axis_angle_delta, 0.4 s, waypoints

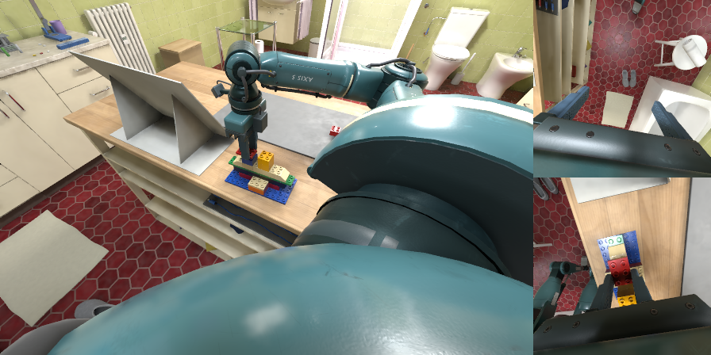R 380 -323 109, 0 1 -100, 29 -96 -1, 31. L 611 238 317, 0 0 -100, -25 97 0, 110. Base. Head -48 49. Camera 81 -58 462, 44 -48 -76, -74 -67 0

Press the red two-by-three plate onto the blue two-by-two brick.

right position: -0.2 0.1 -0.2; gripper: 0.0
left position: 0.0 0.0 0.0
base: 0.0 0.0 0.0
